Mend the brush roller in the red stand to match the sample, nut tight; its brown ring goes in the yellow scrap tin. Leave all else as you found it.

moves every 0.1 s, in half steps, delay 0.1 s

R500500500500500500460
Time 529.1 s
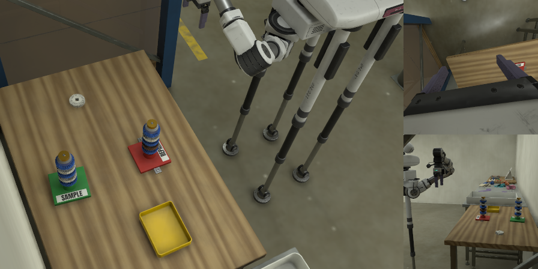C554 R530784583500600500550500413110e577759513

R498502493500500500460
R494504482500498500460
R486508459500496500500
R478514434500492500500
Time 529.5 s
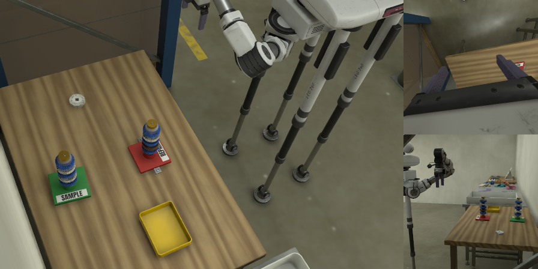C554 R530784581500600500550500414107e577759512

R472518415500490500460
R469522403500490500469e536528470
R468522399500490500500e551506477
R464522396500490500500e548502481
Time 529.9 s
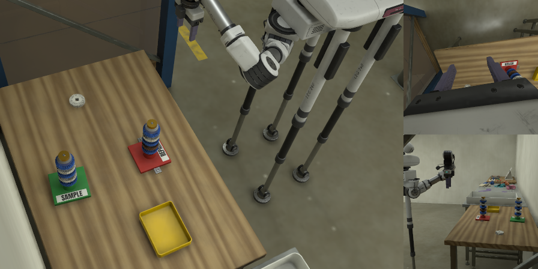C554 R524789563500600501556501417063e583766506

R466520397499490502500
R464524396499488502500
R466524397497488500500e525504491
R466522397498490499500e524490498
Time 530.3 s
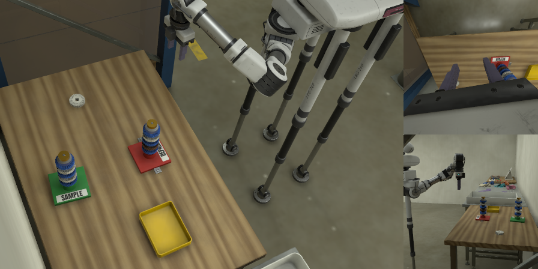C554 R516793541500600501563501422055e590768503

R466520397500490500500e512498497
R464522396499488502500
R464522396499488502500
R466522397499490502500
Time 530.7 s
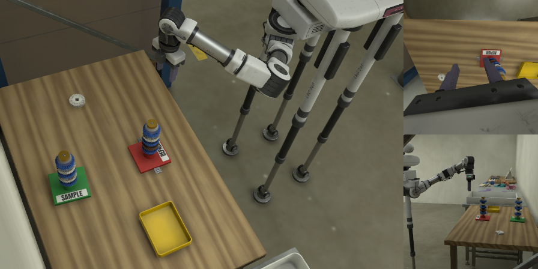C554 R510797522500600501568500426055e593769502

R465522399499490502500
R463522398497490500500
R465520402498490499500
R467520409500490500500
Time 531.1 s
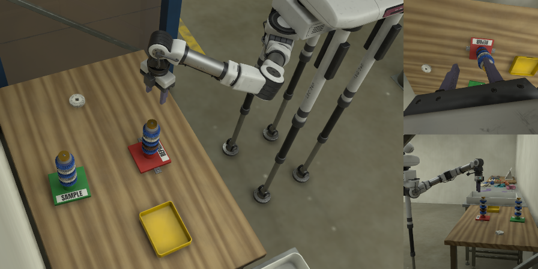C554 R502802498500600500574500432055e589772501

R474516429499492502500
R481510452
R490504477497498500500
R495500494
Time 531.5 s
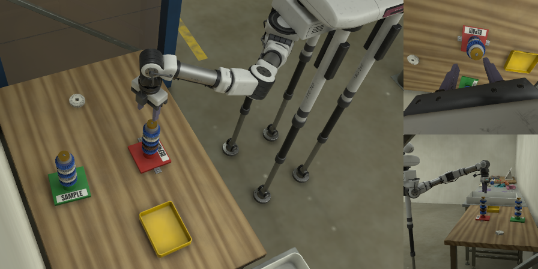C554 R498805485500600500577500436055e582774503

R497500500
hold
R500500500500500500489
R503508500
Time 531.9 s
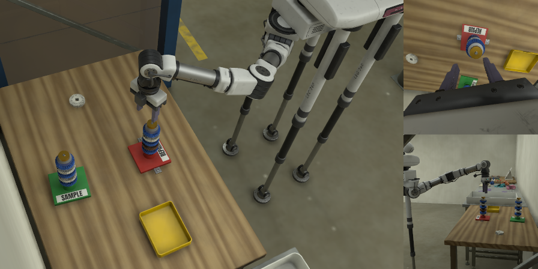C554 R498805485500600500577500436055e581774503

R506520499
R512536497
R518550496
R521552496
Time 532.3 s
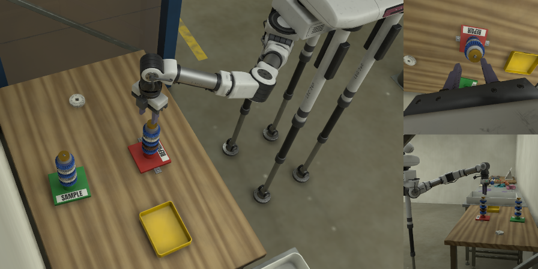C554 R499811484500600500577500436044e583776502

R514542498502500501476
R508526499
R500514503
hold
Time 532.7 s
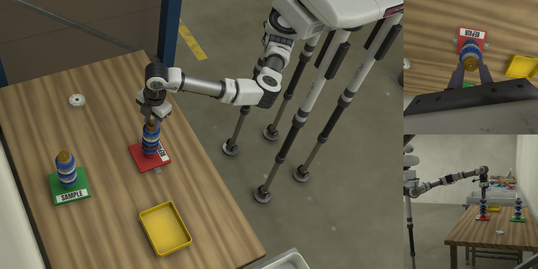C554 R502817483499600500577500437031e588780499

R500514503501500498500
R500514503501486498500
R500514503501462498500
R500514503501428498500
R500514503501396498500
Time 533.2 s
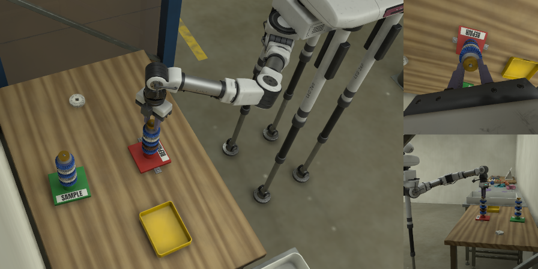C554 R502817483499600499584500445031e589780499

R500514503501380498500
R500514503503374500500
R499514504503374500500
R499514504503374500500
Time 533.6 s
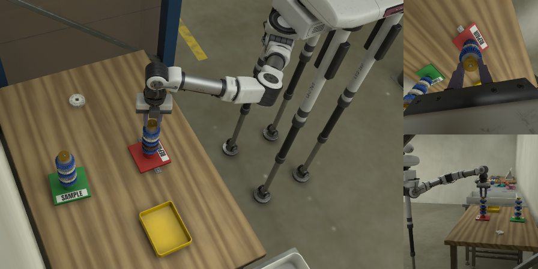C554 R502817483499600499598501521031e589778499

R498514503501376498500
R498514503501376498500
R498514503503374500500
R498514503503374500500
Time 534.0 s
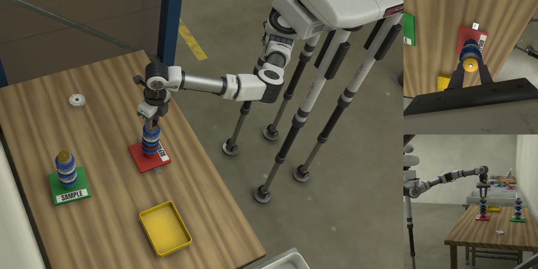C554 R503817483500600499546501589031e589775500

R498514503501376498500
R497514500501376498500
R497514500500374500500
R497514500500374500500
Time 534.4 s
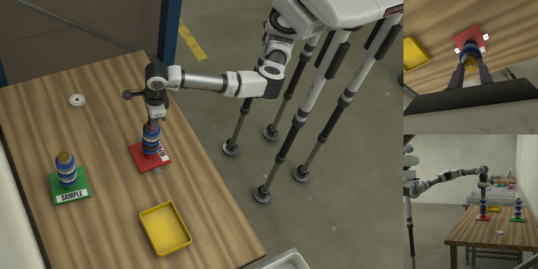C554 R503816484500600500460500592031e590772501

R497514500500374500500
R497514500501374498500e499492504
R497514500501374498500e500504500
R498514499500376500500e500502500
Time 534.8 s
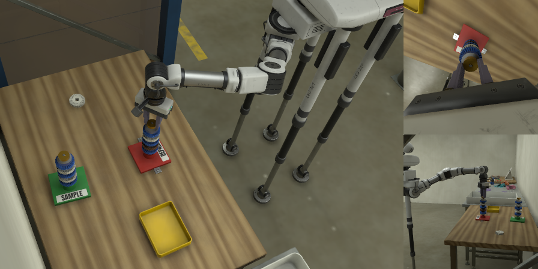C554 R502816484500600500404500527031e590768503

R500514500500376500500e502506497
R500514500501374498500e502508497
R500514500501374498500
R500514500501374498510
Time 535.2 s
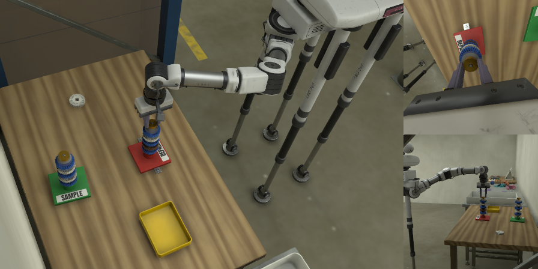C554 R502816484499600499418499443031e590768502

R500514500501390498500
R502514501501414498500
R502514501501446498500
R502514501501474498500
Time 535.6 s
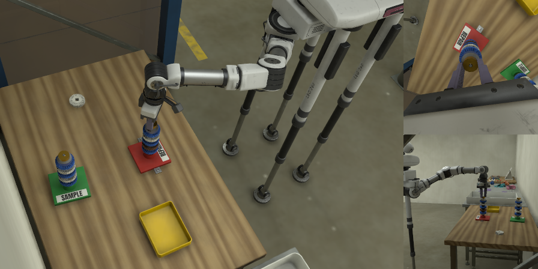C554 R502816483499600499480499402031e590765504

hold
hold
hold
hold
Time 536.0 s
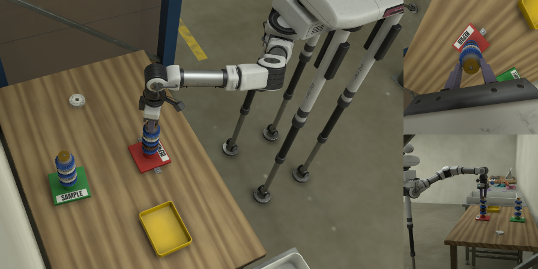C554 R502818484500600500492500400041e590765504

R500500500500528500500
R500500500500558500500
R500500500500590500500
R500500500500612500500
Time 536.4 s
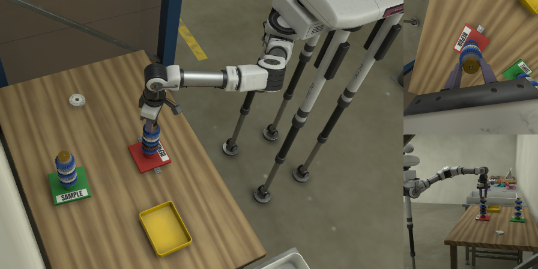C554 R502818484500600500465500406041e590766504

R500500500500622500500
R500500500500624500500
R500500500500626500500
R500500500500626500500
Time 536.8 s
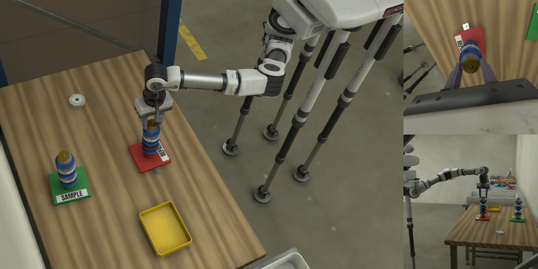C554 R502818484500600500410500455041e590770502

R500500500500626500500
R498500499500624500500
R500500500500624500500
R500500500500626500500
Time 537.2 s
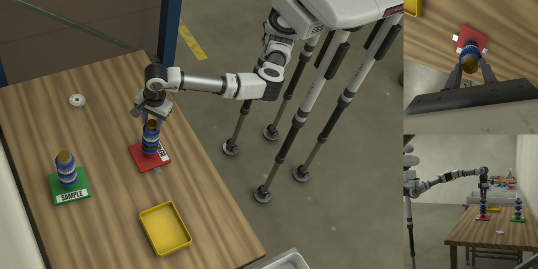C554 R502818484500600500409500542041e590773501

R500500500500626500500
R500500500500624500500
R500500500500624500500
R500502500500626500500
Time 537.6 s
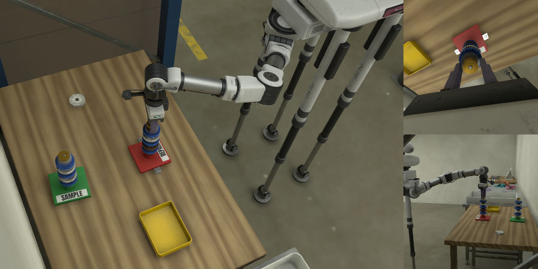C554 R502818484500600500487500599041e589777500

R500500500500626500500
R500500500500626500500
R500500500500624500500
R498500499500624500500
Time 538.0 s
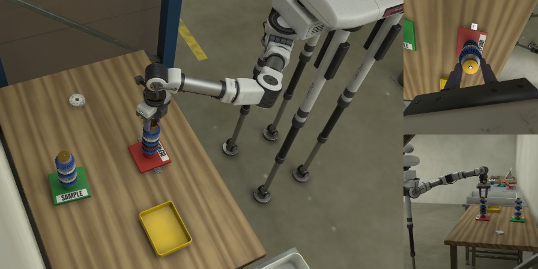C554 R502818484500600500569500572041e589779499

R498500499500626500500
R500500500500626500500e499494502
R502500501500626500500
R502498501498624499500
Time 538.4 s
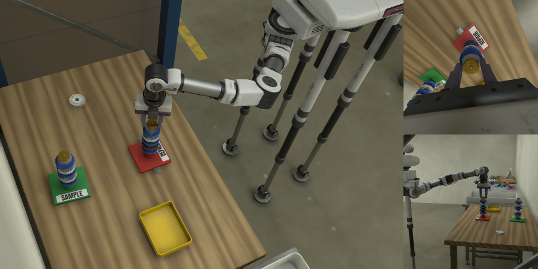C554 R502818483500600500600500491041e589781499

R500500500498624499500
R498500499500622500486
R500500500500604500500
R500502500500578500500
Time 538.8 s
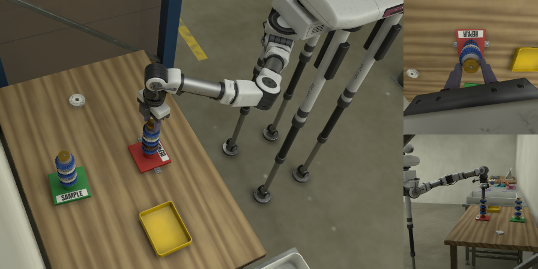C554 R502818483500600500558500418041e588781499

R500502500500542500500
R500500500500510500500
R500500500500474500500
R500500500500442500493
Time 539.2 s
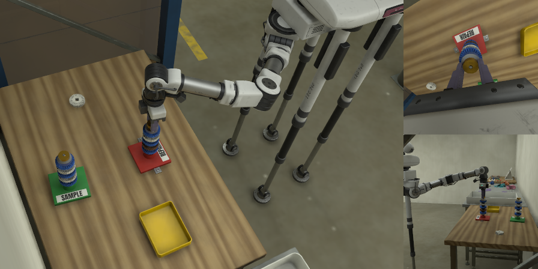C554 R502818483500600500537500407032e588782498

R500500500500410500500
R500500500500388500500
R500500500500376500500
R500500500500374500500
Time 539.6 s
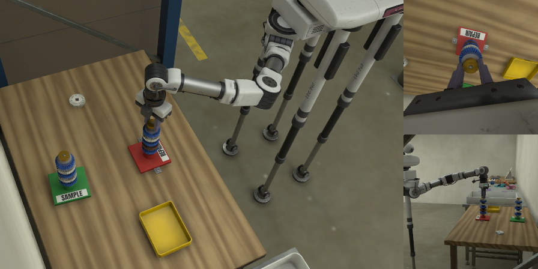C554 R502818483500600500587500450031e589781499

R499500502500376500500
R499500502500376500500
R499500502500374500500
R499500502500374500500
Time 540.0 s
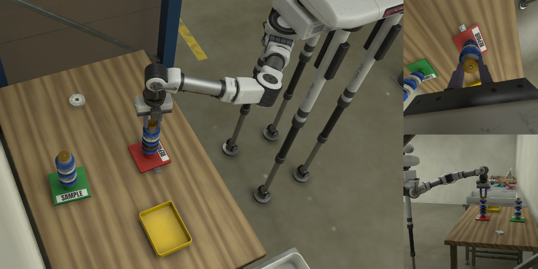C554 R502818483500600500593500536031e589778499

R499502502500374500500
R499502502500376500500
R499502502500376500500
R499502502500374500500
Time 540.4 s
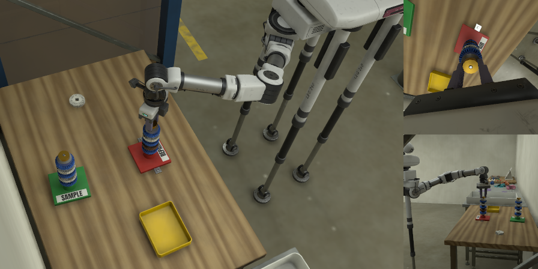C554 R502818483500600500541500591031e589776500

R499502502500374500500
R499502502500374500500
R497502500500376500500
R500502500500376500500
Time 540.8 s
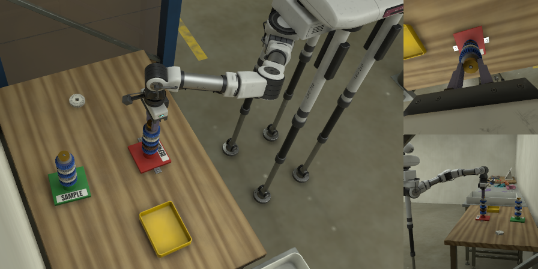C554 R502818484500600500444500583031e590772501

R500502500500374500500
R500502500500374500500
R500502500500374500500e499496502
R500502500500376500500
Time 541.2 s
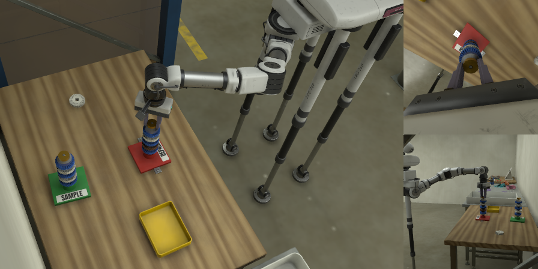C554 R502817484500600500400500509031e590768503

R500502500500376500500e498506496
R500502500500374500500e498506496
R500502500500374500500
R500502500501378498510
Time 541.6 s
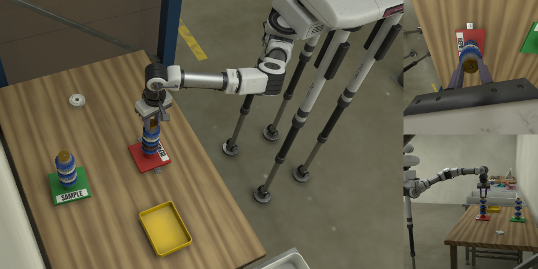C554 R502817483499600500431499428031e590769502

R500502500501396498500
R500502500500420500500
R500502500500456500500
R500502500500484500500
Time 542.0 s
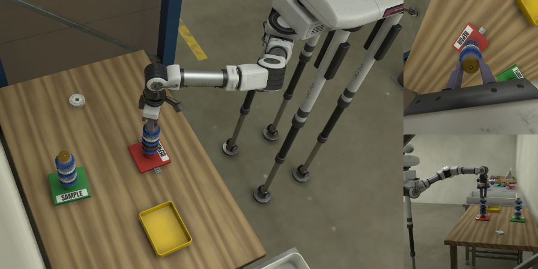C554 R502818483500600500491500400041e590765504

hold
hold
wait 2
R500498500500528500500
R500498500500558500500
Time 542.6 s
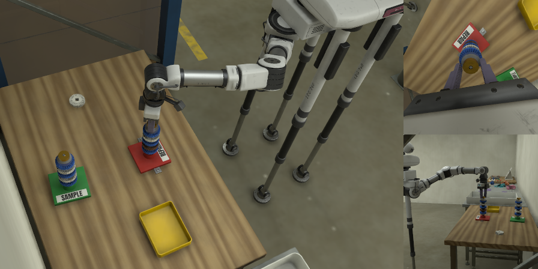C554 R502818483500600500493500400041e590765504

R500500500500590500500
R500502500500612500500
R500500500500624500500
R500500500500626500500
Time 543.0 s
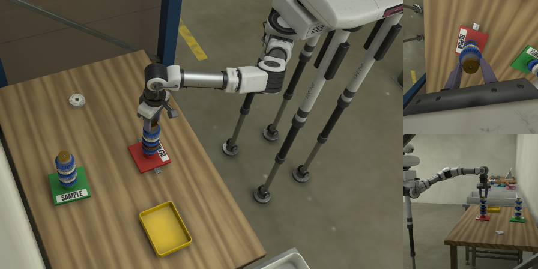C554 R502818484500600500439500420041e590768503

R500500500500624500500
R500500500500624500500
R500500500500626500500
R500500500500626500500
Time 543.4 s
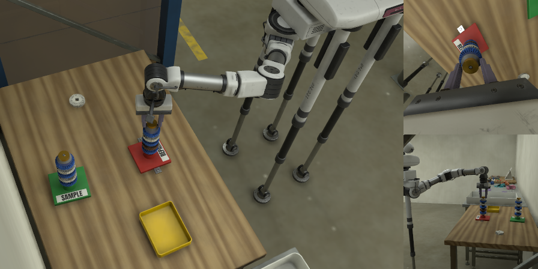C554 R502818484500600500401500486041e590772501

R500500500500624500500
R500500500500624500500
R500500500500626500500
R500500500500626500500
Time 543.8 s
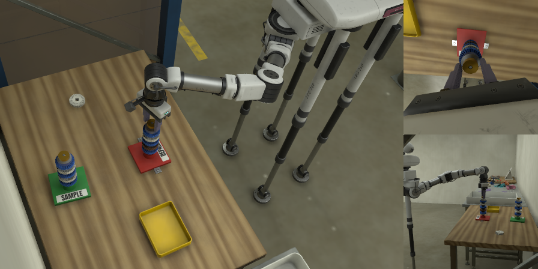C554 R502818483500600500435500576041e589775500

R500500500500626500500
R500500500500624500500
R500500500500624500500
R500500500500626500500
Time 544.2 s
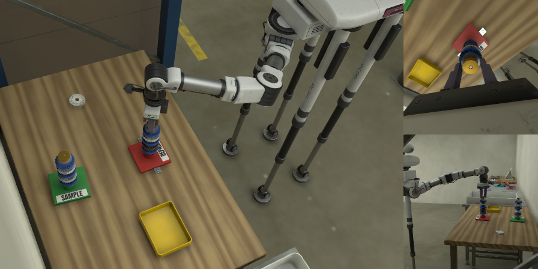C554 R502818484500600500519500598041e589778499

R500500500500626500500
R500500500500626500500
R500500500500624500500
R500500500500624500500e499490502
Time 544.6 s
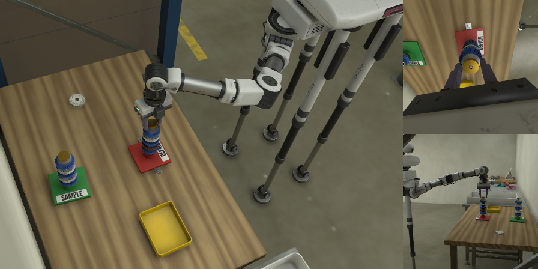C554 R502818484500600500583500556041e589780499

R500500500500624500500
R501498498500626500500
R500500500501626498500
R500500500500622500486
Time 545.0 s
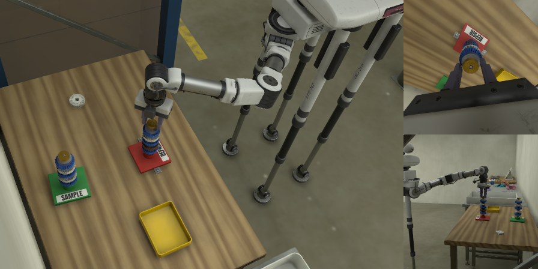C554 R502817483499600500592500461041e589780499

R499500502500604500500
R500500500500578500500
R500502500500544500500
R501502498500510500500
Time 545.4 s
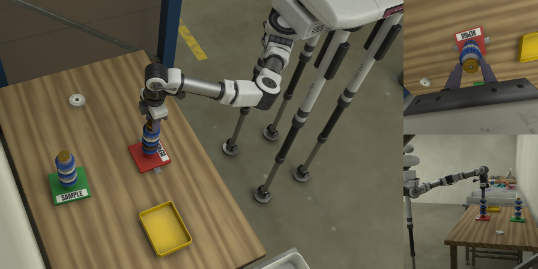C554 R502817484500600500541500409034e588782499

R500500500500474500500
R500500500500442500500
R500500500500410500493
R500500500500388500500
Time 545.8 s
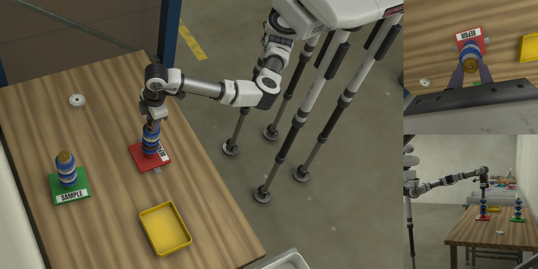C554 R502817483500600500547500412031e588781499

R500500500500378500500
R500500500500374500500
R500500500500374500500
R500502500500374500500
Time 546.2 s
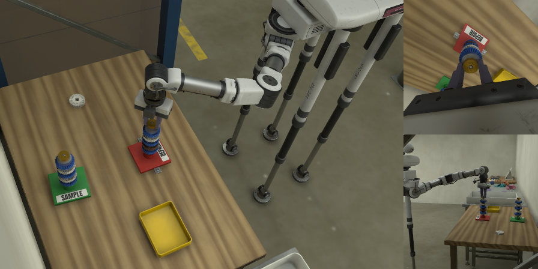C554 R502817483500600500598500482031e589779499

R500502500500376500500
R500502500500376500500
R500502500500374500500
R500502500500374500500
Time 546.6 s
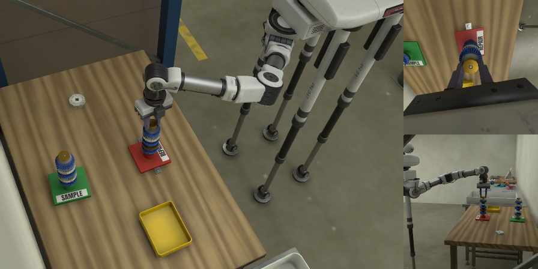C554 R502817483500600500576500565031e589777500

R500502500500374500500
R500502500500374500500
R500502500500374500500
R500502500500376500500
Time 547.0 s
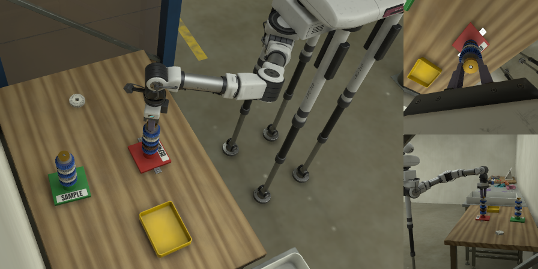C554 R502817483500600500496500600031e590773501

R500502500500376500500
R500502500500374500500
R500502500500374500500
R500502500500374500500
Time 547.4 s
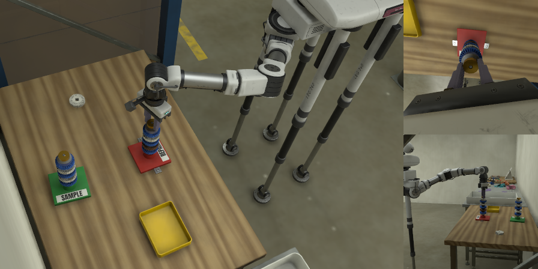C554 R502817483500600500420500560031e590770502

R500502500500374500500e498502499
R500502500500376500500
R500502500500376500500e501504498
R500502500500374500500e501504498
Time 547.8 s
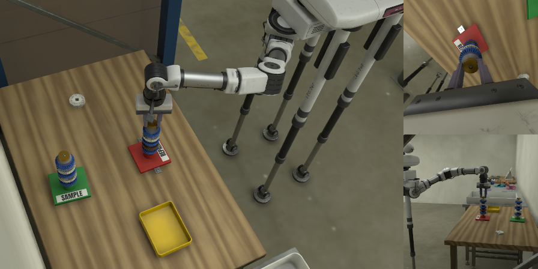C554 R502817483500600500403500475031e590768503

R500502500500374500500
R500502500500378500510
R500502500500396500500
R500502500500420500500
